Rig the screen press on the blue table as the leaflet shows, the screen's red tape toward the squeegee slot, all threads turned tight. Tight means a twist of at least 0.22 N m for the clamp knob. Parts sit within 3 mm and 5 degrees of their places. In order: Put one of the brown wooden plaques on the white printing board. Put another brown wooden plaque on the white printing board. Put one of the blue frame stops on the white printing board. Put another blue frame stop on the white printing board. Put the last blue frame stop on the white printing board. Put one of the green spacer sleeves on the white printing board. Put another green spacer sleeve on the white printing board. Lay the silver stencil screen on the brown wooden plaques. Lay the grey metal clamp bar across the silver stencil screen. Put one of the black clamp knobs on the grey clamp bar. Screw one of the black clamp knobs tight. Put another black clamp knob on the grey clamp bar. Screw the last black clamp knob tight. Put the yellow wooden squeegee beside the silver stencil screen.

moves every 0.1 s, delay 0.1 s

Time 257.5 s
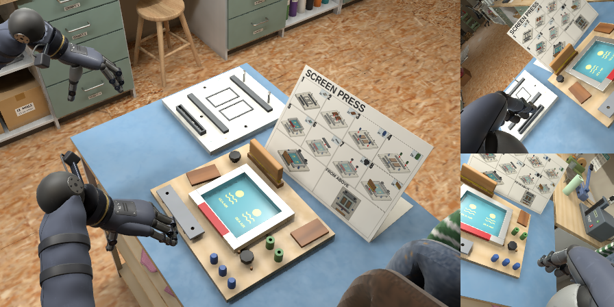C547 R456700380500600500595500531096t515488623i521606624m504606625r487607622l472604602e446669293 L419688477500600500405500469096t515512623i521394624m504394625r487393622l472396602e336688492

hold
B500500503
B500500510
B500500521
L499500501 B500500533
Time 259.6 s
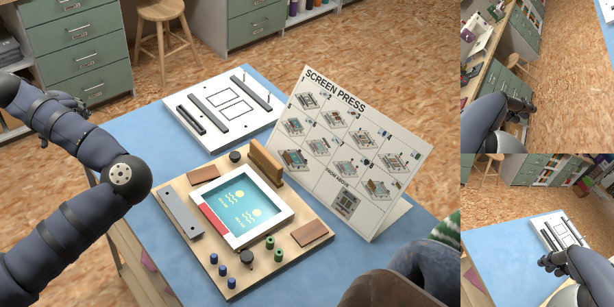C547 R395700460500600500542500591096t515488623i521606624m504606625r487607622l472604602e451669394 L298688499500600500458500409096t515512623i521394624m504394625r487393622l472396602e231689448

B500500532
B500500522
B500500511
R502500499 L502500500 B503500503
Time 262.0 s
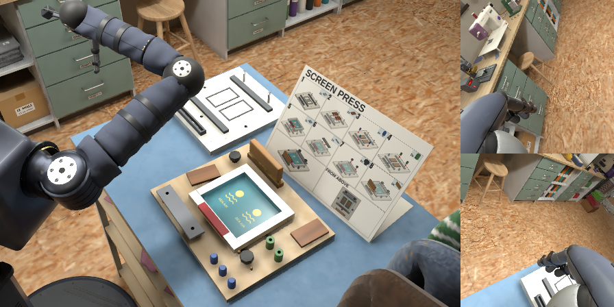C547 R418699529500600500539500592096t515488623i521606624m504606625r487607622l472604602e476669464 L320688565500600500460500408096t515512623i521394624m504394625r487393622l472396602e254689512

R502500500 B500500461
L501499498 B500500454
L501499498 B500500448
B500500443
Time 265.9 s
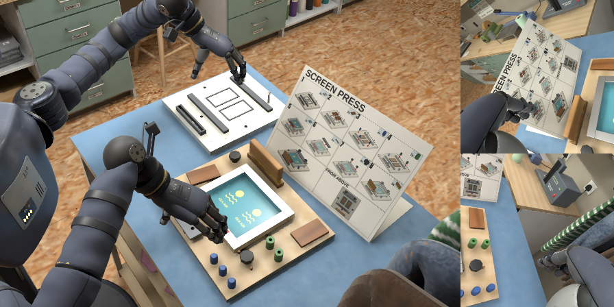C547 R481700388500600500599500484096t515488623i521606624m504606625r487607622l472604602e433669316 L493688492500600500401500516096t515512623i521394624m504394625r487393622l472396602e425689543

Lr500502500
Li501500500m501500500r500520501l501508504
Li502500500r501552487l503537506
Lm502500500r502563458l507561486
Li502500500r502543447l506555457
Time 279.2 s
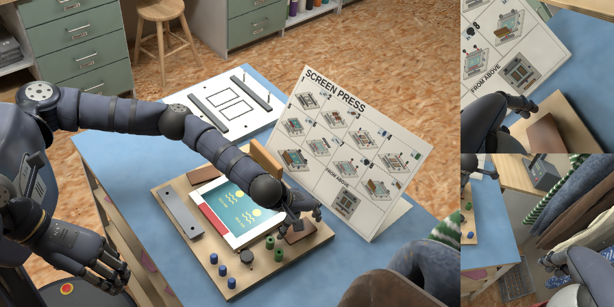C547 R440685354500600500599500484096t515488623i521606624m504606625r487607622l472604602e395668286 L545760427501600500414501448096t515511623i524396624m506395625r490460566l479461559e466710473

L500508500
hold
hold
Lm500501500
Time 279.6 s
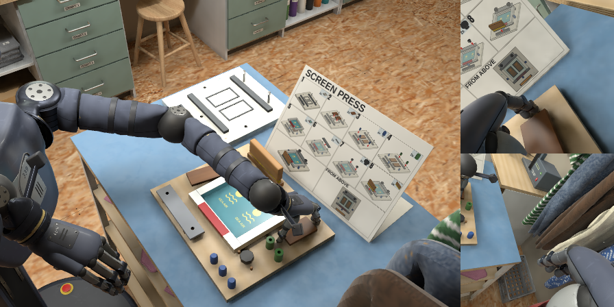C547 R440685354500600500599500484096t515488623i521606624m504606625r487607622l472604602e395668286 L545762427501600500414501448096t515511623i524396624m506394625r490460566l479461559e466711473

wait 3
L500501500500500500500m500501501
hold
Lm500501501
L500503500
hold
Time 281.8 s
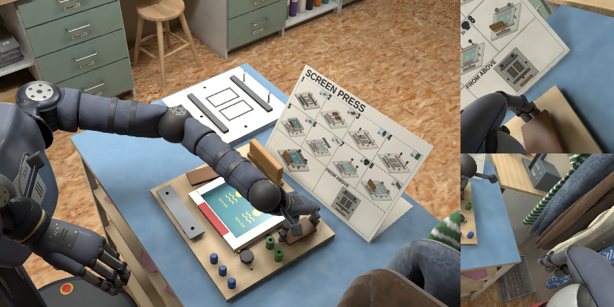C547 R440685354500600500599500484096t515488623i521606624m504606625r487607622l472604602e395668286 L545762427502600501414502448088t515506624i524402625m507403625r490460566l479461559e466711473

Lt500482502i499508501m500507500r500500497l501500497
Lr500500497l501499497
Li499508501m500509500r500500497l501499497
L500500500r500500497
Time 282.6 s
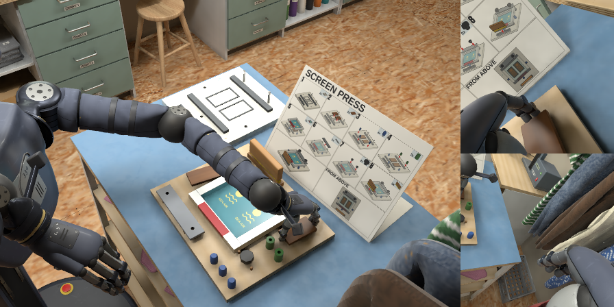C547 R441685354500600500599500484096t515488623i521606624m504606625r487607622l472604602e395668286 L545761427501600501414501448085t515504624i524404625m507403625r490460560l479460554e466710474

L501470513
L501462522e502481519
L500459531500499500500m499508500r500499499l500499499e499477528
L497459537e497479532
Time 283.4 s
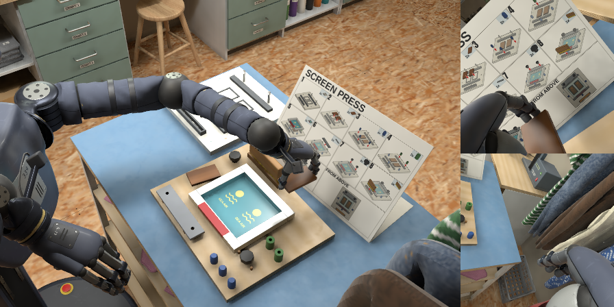C547 R440684354500600500599500484096t515488623i521606624m504606625r487607622l472604602e395668286 L544733451502600501415502448085t515504624i524404625m506403625r490459557l478458551e465698494

L486479551
L485482552
L483486553
L483489553500499500500
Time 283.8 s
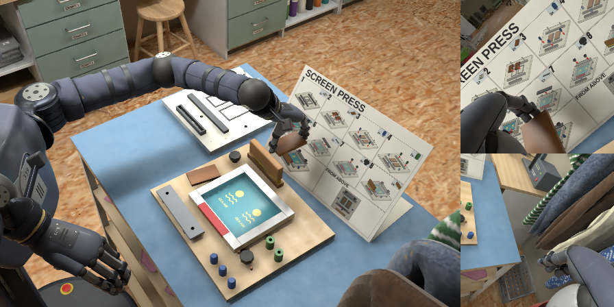C547 R440684354500600500599500484096t515488623i521606624m504606625r487607622l472604602e395669286 L537722476501600501415501447085t515504624i524404625m506403625r490458556l478458551e455695516

L482493553e472497536
L481496553
L480498553
L479501553500499501500
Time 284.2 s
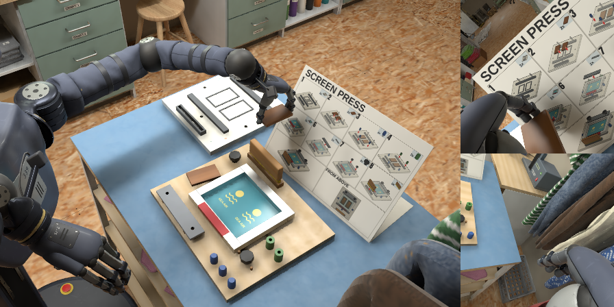C547 R440684354500600500599500484096t515488623i521606624m504606625r487607622l472604602e395668286 L531719496501600501416501446085t515504624i524404625m506403625r490458556l478458551e445695528

L478504552
L478508551
L477511551
L477513550500499500500
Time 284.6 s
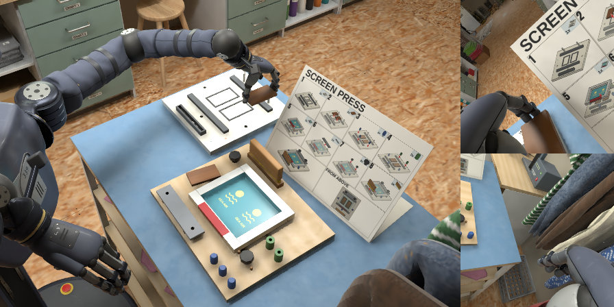C547 R440685354500600500599500484096t515488623i521606624m504606625r487607622l472604602e395668286 L520722522501600501416501445085t515504624i524404625m506403625r490458556l478458551e426696542

L476517548
L476521547
L476526544500499500500
L476529541
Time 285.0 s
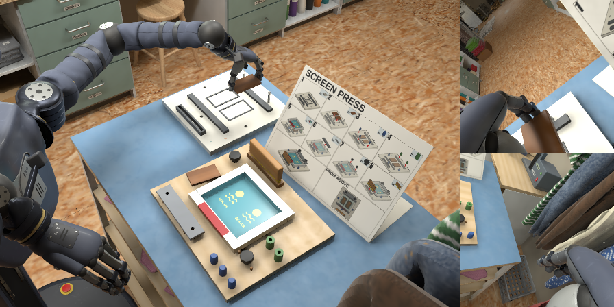C547 R440685354500600500599500484096t515488623i521606624m504606625r487607622l472604602e395668286 L510730543501600501417501445085t515504624i524404625m506403625r490458556l478458551e410695549

L476534538
L476538533
L478538526
L482536519500499499500
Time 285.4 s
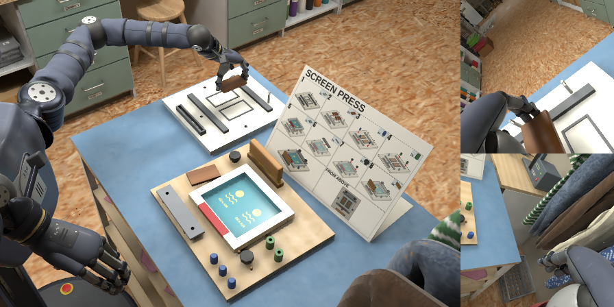C547 R440684354500600500599500484096t515488623i521606624m504606625r487607622l472604602e395668286 L500746559500600500417501444085t515504624i524404625m506403625r490458556l478458551e398693552

L488529512
L493522506
L496513502
hold
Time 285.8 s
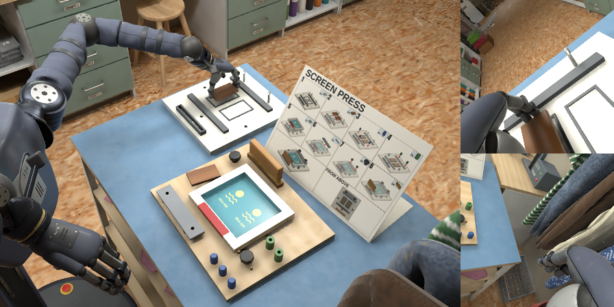C547 R440684354500600500599500484096t515488623i521606624m504606625r487607622l472604602e395668286 L496757563501600500417501444085t515504624i524404625m506403625r490458556l478458551e396692552

L500500500
hold
hold
L501500499504500503500
L501501498510499506500
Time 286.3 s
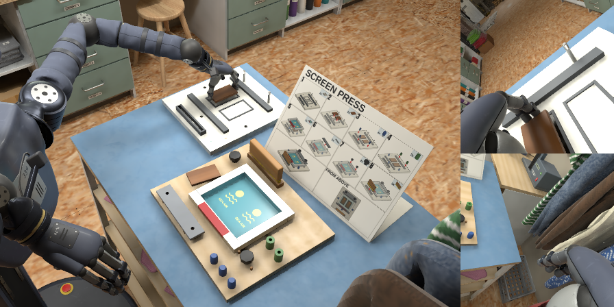C547 R440685354500600500599500484096t515488623i521606624m504606625r487607622l472604602e395668286 L496758564501600501418501443085t515504624i524404625m506403625r490458556l478458551e396692552

L502501497513498508500
L503501497513498508500
L503502497513499508500
L502502498513499508500
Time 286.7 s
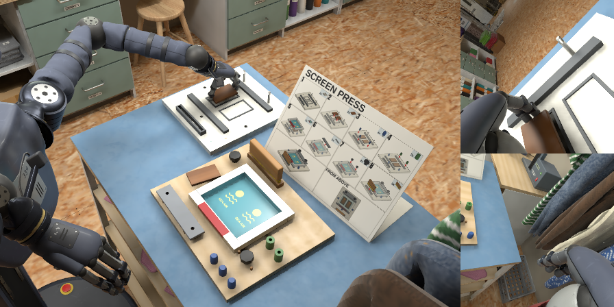C547 R440685354500600500599500484096t515488623i521606624m504606625r487607622l472604602e395668286 L496758563490598519419503442085t515504624i524404625m506403625r490458556l478458551e403695551

L501503498510499506500
L501505499506499504500
L499505498
L498503497
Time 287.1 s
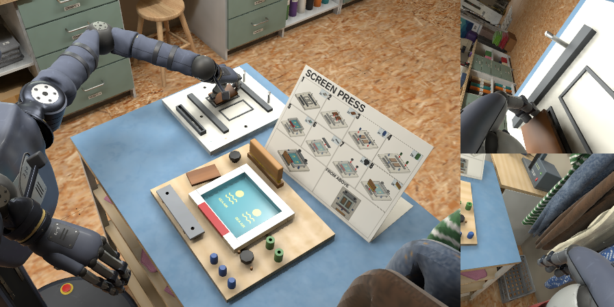C547 R440685354500600500599500484096t515488623i521606624m504606625r487607622l472604602e395668286 L496760563482593531419504441085t515504624i524404625m506403625r490458556l478458551e407698550

L499502497499500502500
L501502498498500504500
L501503500496500502500
L501503501494500498500
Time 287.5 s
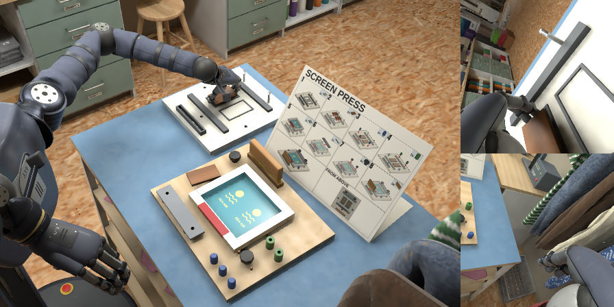C547 R440684354500600500599500484096t515488623i521606624m504606625r487607622l472604602e395668286 L496760562479593530419501441085t514503624i523403625m506403625r490458556l478458551e408698550

L500503501494500497500
hold
hold
hold
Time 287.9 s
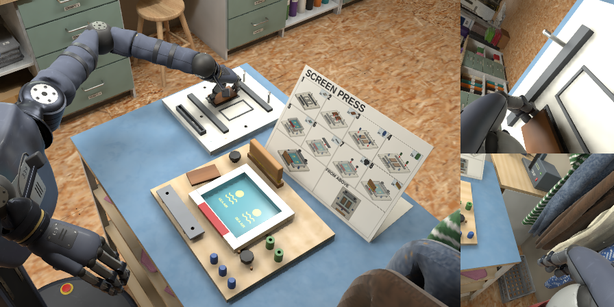C547 R440684354500600500599500484096t515488623i521606624m504606625r487607622l472604602e395668286 L496760562482595524419500441085t514503624i523403625m506403625r490458556l478458551e406697550

L500502501497500499500
L500501501494500497500
L500501501492500496500t503485501i500508501m501509500r500499499
L500502501493500496500
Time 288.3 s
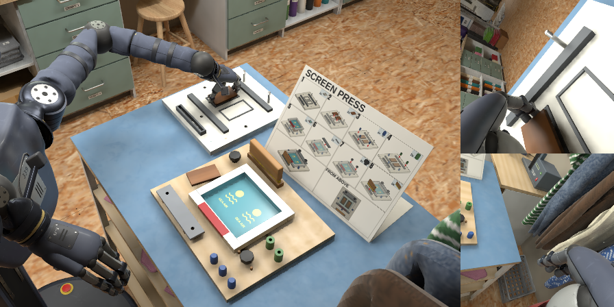C547 R440685354500600500599500484096t515488623i521606624m504606625r487607622l472604602e395668286 L496760563486597520419500441085t514503624i523403625m506403625r490458556l478458551e404696551

L500502500495500497500
hold
hold
L501501499t501489502i500505501m500506501
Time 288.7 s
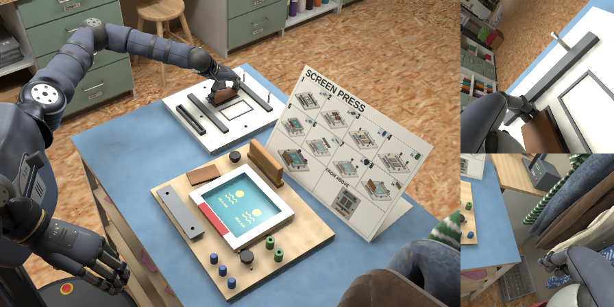C547 R440684354500600500599500484096t515488623i521606624m504606625r487607622l472604602e395668286 L496760563489598515419500441085t514504624i523404625m506403625r490457556l478458551e402695551

Lt501496500i500502500m500502500
L501500499t500501500i500499500m500499500
Lt500502500i500498500m500498500
Lt500503500i500496500m500497500
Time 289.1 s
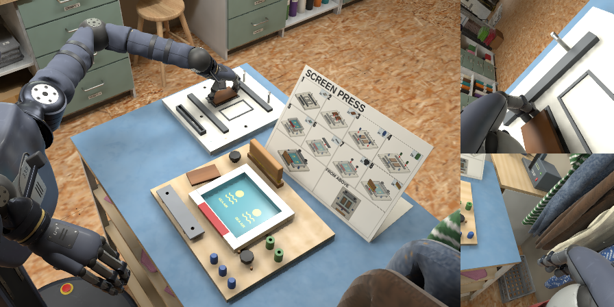C547 R440685354500600500599500484096t515488623i521606624m504606625r487607622l472604602e395668286 L496760563489598514419500441087t514505624i523403625m506403625r490457556l478458551e402695551

L501498500t501503500m500496500
L501491500t501505499i501496500m500494500r500501504l500502504
L500483497t501503500i501496500r500501503l500501503
L496479482499501500500r500502507l501502506
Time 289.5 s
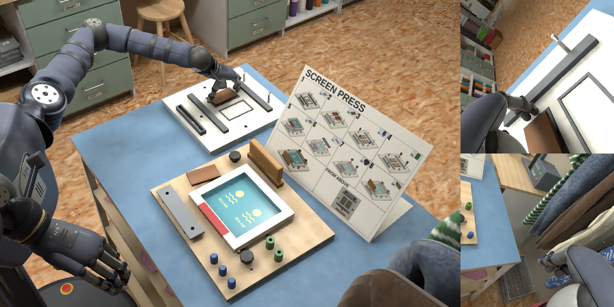C547 R440685354500600500599500484096t515488623i521606624m504606625r487607622l472604602e395668286 L496759562489598514419499441096t514509624i523399625m506398625r490458556l478459551e403695551

L494480465499502499500r500501504l501501503
L493485454499503499500
L493489449498504499500r500500502l500500502
L493493448497504498500r500500502
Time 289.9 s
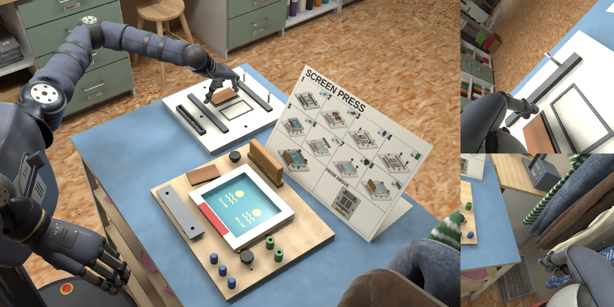C547 R440685354500600500599500484096t515488623i521606624m504606625r487607622l472604602e395668286 L494750547491599513417500444096t515511623i523397625m506395625r490459562l478461556e400693552

L492495448497504498500r500500502
L492497448497504499500r500500502l501500502
L492499447497504499500
L493501447497504498500
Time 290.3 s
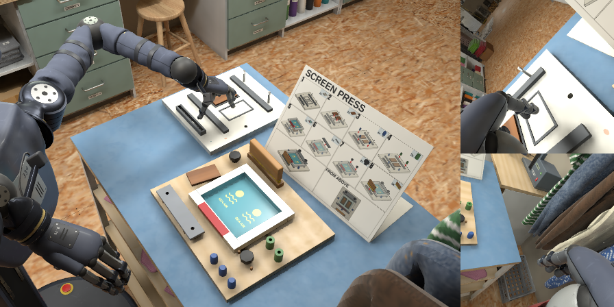C547 R440684354500600500599500484096t515488623i521606624m504606625r487607622l472604602e395668286 L490748527494599510414500448096t515511623i523397625m506395625r490459565l478461558e402694551

L493502447497505498500r500500501
L492504447497505499500e524507494
L492505448497504499500e528507491
L493507449497504498500e530509488
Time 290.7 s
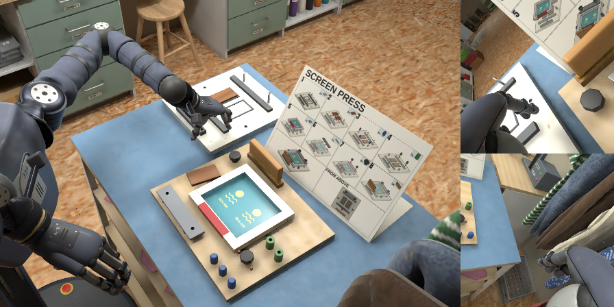C547 R440684354500600500599500484096t515488623i521606624m504606625r487607622l472604602e395668286 L486749501498600506411501455096t515511623i523397625m506395625r490459566l479461559e414698548

L493510451497504499500e531512486
L494512457497504499500e528511486
L495513465498503499500
L496513477498502499500
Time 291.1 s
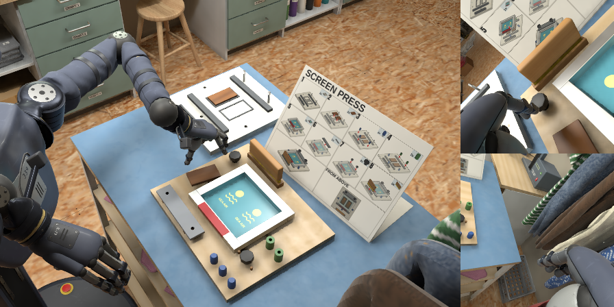C547 R440685354500600500599500484096t515488623i521606624m504606625r487607622l472604602e395668286 L484753482500600502409501459096t515511623i523397625m506395625r490459566l479461559e423702544

L498511488
L499507495499501500500
hold
hold
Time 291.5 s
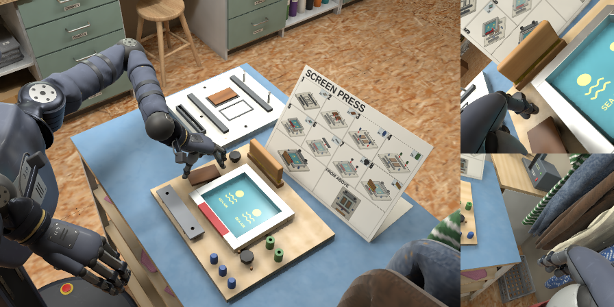C547 R440685354500600500599500484096t515488623i521606624m504606625r487607622l472604602e395668286 L482757475501600500408501461096t515511623i523397625m506395625r490459566l479461559e428705541

hold
L498504501
L497509503
L497512502
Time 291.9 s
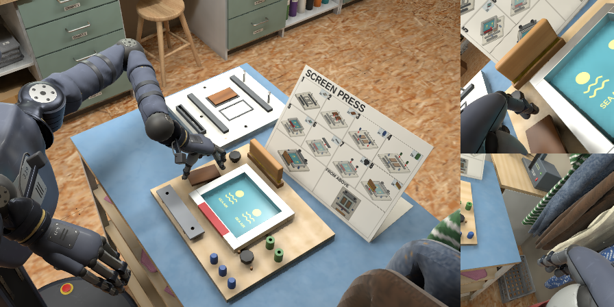C547 R440685354500600500599500484096t515488623i521606624m504606625r487607622l472604602e395668286 L482759476501600500408501462096t515511623i523397625m506395625r490459566l479461559e427705541

L499512501
L500507500
hold
L499502500
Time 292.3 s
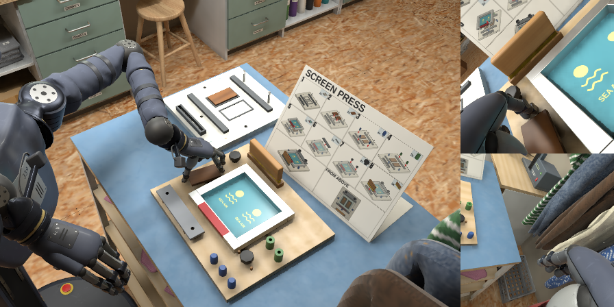C547 R440684354500600500599500484096t515488623i521606624m504606625r487607622l472604602e395668286 L482762476501600500408501462096t515511623i523397625m506395625r490459566l479461559e426706541

hold
Lt500493501i500502500m501505501
L500501500t500492501i500510500m500513501
hold
L500501500
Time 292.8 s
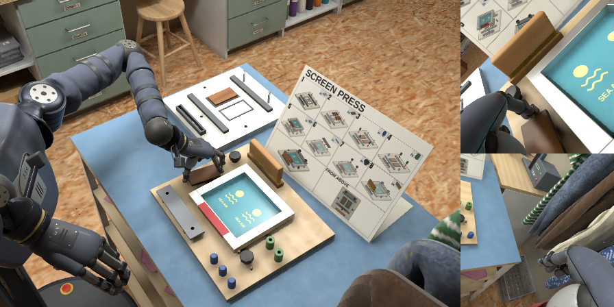C547 R440685354500600500599500484096t515488623i521606624m504606625r487607622l472604602e395668286 L482762476502600500408502462092t515506624i523401627m506398625r490459566l479461559e426706541

Lt500493501i500495500m500498500
Lt501486502i500497501m500498500r500500497l500500498
Lt501482503i500502502m500501501
Lt500486502m500506501r500500497l501500497
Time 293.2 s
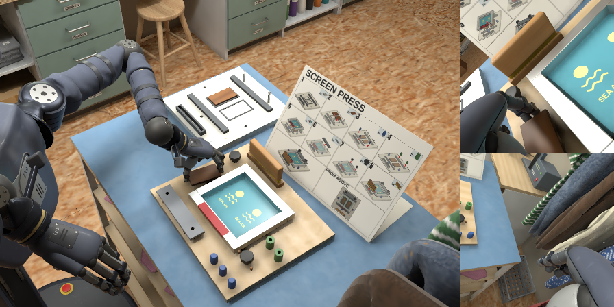C547 R440685354500600500599500484096t515488623i521606624m504606625r487607622l472604602e395668286 L482762476501600500408501462088t515503625i524400626m506400625r490459565l479461559e426706541

Lt500486501i500508501m500509500r500500497l501499497
L500501501
L500500501r500500497l500500498
L500497500i499506501r500500497l500500498
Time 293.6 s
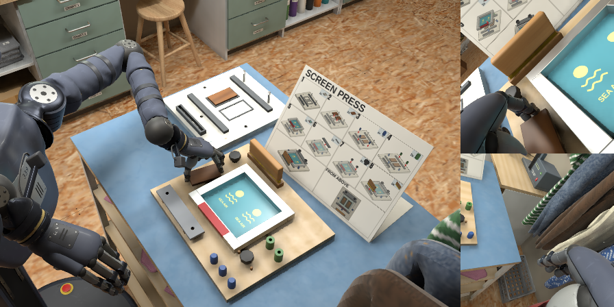C547 R440685354500600500599500484096t515488623i521606624m504606625r487607622l472604602e395668286 L482762476501600500408501462086t515502625i524401626m506401625r490459562l479460555e426706541

L500493500
L500486501r500499497l500499498
L501481504
L506479517500499500500
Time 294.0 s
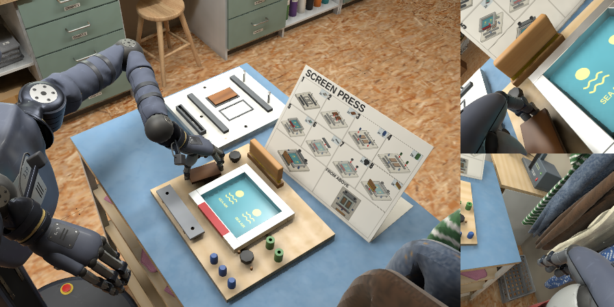C547 R440685354500600500599500484096t515488623i521606624m504606625r487607622l472604602e395668286 L482759476501600500408501462086t515502625i523401626m506401625r490459559l479460553e426705542

L511481532500498500500r500499498l500499498
L514484543500497500500
L516489548500496500500
L517493550500496500500
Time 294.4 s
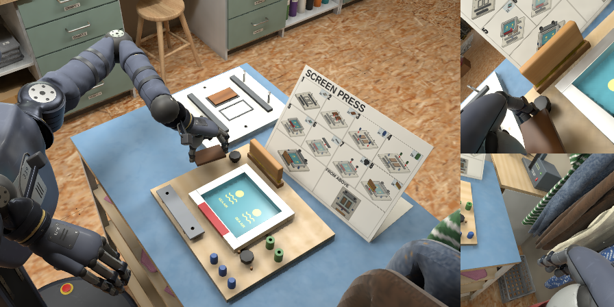C547 R440684354500600500599500484096t515488623i521606624m504606625r487607622l472604602e395668286 L487750491501600500409501458086t515502625i523401626m506401625r490458556l478458551e415699548

L517495550500496499500
L516498550500496499500
L516500550500495500500
L517501550500495500500
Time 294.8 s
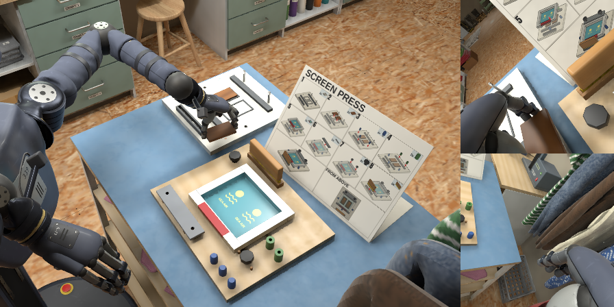C547 R440685354500600500599500484096t515488623i521606624m504606625r487607622l472604602e395668286 L494749510501600500411501454086t515502625i523401626m506401625r490458556l478458551e408697550

L517503550500496499500
L516507549501496499500
L515509547501496500500
L514511540500496500500
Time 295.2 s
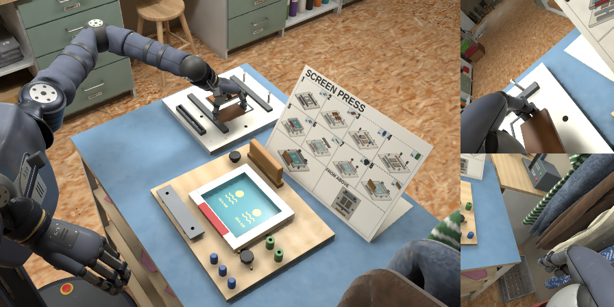C547 R440685354500600500599500484096t515488623i521606624m504606625r487607622l472604602e395668286 L501750532501600500415501448086t515502625i523401626m506401625r490458556l478458551e405696551

L511513532500497499500
L507514520501498499500
L503512510501498500500
L501507503
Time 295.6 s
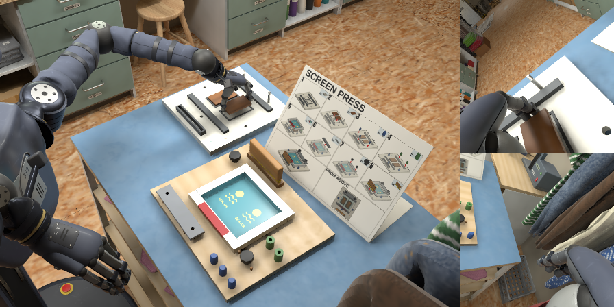C547 R440685354500600500599500484096t515488623i521606624m504606625r487607622l472604602e395668286 L507756546501600500417501444086t515502625i523401626m506401625r490458556l478458551e407697550

L500502500
hold
hold
L500500499504500501500
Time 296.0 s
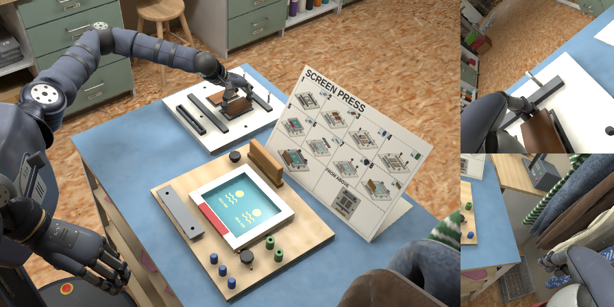C547 R440685354500600500599500484096t515488623i521606624m504606625r487607622l472604602e395668286 L507758547501600501418501443086t515502625i523401626m506401625r490458556l478458551e407697550

L501500499508499503500
L501501498510499505500
L501501498510499505500t499486501i500506502r499499500e512502497
L501503499507499503500
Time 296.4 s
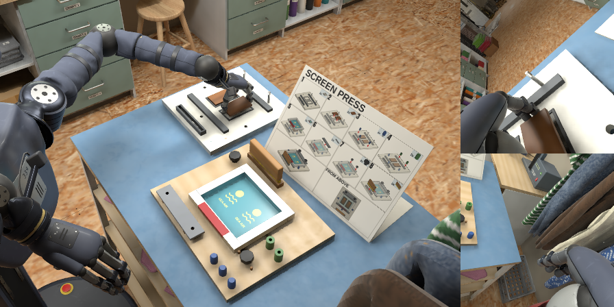C547 R440685354500600500599500484096t515488623i521606624m504606625r487607622l472604602e395668286 L507758547497599510418503443086t515502625i523401626m506401625r490458556l478458551e410699549

L500504499503500502500
L498505498501500501500
L498502497
L499502498499500502500
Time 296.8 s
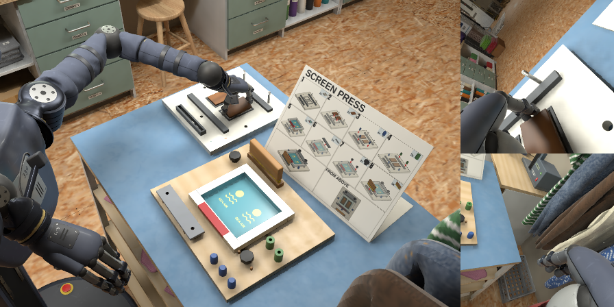C547 R440685354500600500599500484096t515488623i521606624m504606625r487607622l472604602e395668286 L507759546494598517418505442086t514502625i524401626m506401625r490457556l478458551e413699548

L501502499497500504500
L501502500495500501500
L500502502495500498500
L500502502496500498500
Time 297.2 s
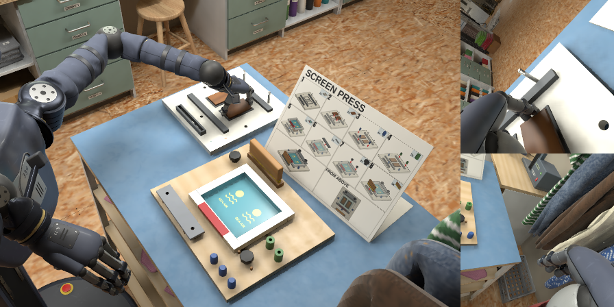C547 R440685354500600500599500484096t515488623i521606624m504606625r487607622l472604602e395668286 L507760546492599512418500442086t514501625i523400626m506401625r490457556l478458551e413699548

hold
hold
L500501500t501490501i500506501m500506500
Lt500497500i500502500m500502500
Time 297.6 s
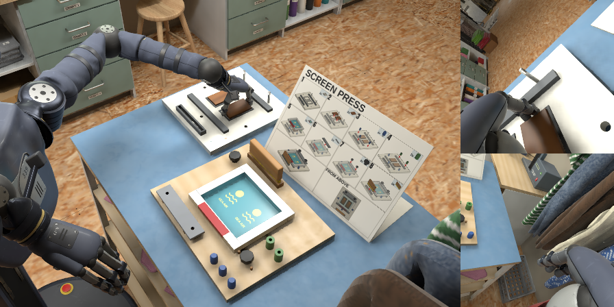C547 R440685354500600500599500484096t515488623i521606624m504606625r487607622l472604602e395668286 L507760546493599509418500442086t514501625i523400626m506401625r490457556l478458551e412699549

Lt500501500i500499500m500499500
Lt500502500i500498499m500498500
L500500500t500502500m500497500
L500498500
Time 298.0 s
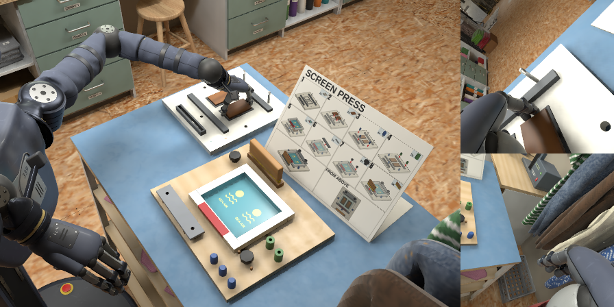C547 R440685354500600500599500484096t515488623i521606624m504606625r487607622l472604602e395668286 L507760546493599509418500442089t514504624i523399626m506400625r490457556l478458551e412699549

L499490499i500499500
L497482495500501500500t500502500i500499500m500499500
L489482481500502499500t500504500i500499500r500502503l500501501
L481487465500504499500t501504500r500502507l501502505
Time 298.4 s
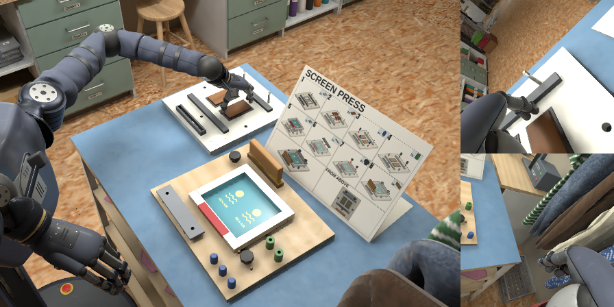C547 R441685354500600500599500484096t515488623i521606624m504606625r487607622l472604602e395668286 L506756545493599509418500443093t514505624i523398625m506398625r490457556l478458551e411698549

L480491453499505500500r500501505l500502504
L483493449499506500500r500500503l501502504
L485496446499506500500r500500502l500501505
L487497445498507500500l501500504
